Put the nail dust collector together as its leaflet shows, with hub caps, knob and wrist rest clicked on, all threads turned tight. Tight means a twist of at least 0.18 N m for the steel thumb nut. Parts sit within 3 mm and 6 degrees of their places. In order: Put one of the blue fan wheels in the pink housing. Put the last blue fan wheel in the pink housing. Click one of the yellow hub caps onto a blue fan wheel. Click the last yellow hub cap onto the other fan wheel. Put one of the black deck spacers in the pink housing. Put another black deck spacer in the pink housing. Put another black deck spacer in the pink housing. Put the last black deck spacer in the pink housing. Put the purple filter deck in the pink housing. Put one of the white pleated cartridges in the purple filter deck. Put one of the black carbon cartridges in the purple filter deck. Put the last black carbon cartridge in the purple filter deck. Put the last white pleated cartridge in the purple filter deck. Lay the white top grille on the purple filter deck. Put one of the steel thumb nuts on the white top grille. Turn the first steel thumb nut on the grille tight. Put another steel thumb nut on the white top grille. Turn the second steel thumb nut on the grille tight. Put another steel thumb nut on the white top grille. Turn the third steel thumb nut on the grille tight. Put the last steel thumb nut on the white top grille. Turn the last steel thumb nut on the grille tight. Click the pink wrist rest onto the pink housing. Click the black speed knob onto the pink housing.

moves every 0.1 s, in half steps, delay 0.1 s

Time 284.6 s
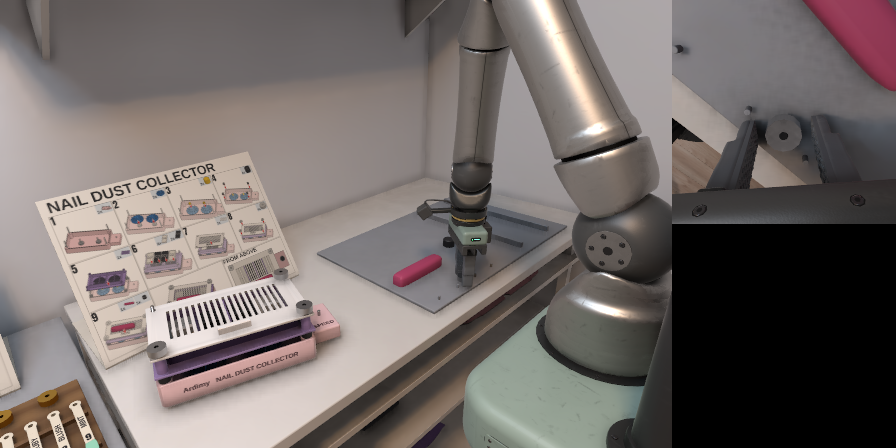C523 R560620454500600500498500600032e557479416

hold
hold
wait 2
R499474499
R490450496500496500500
R459436484500480500500
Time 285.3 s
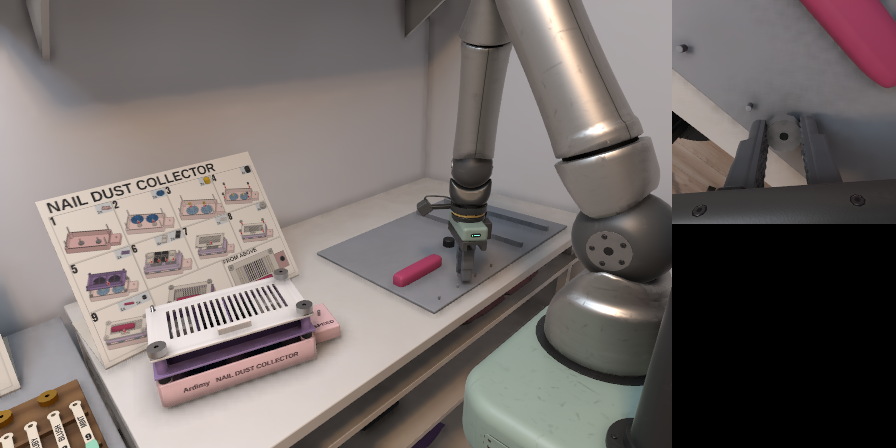C523 R559614453499600500497500600024e558476410

R426432474500462500500
R402446464501448499500
R388464458500440500500
R381472459500436500500
R381472456500438500500
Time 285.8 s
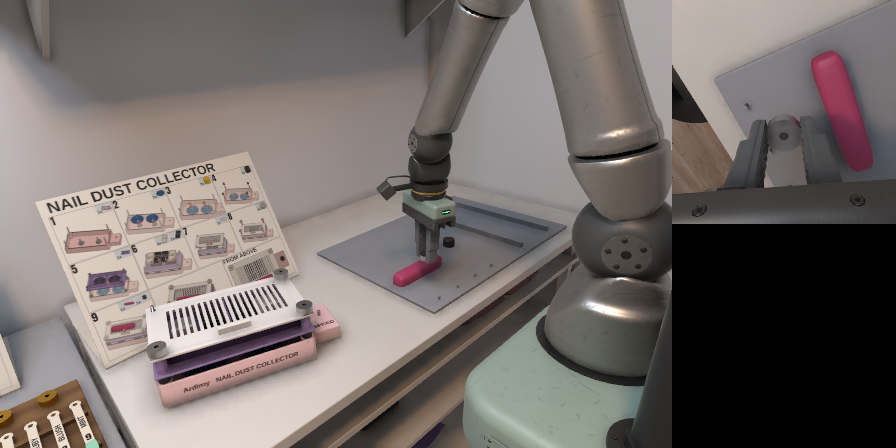C523 R532601444500600500450500586024e559471395

R382474455499438501500e474504478
R382476458499438501500
R382474458499438501500
R382472458500440500500
R382474458500440500500
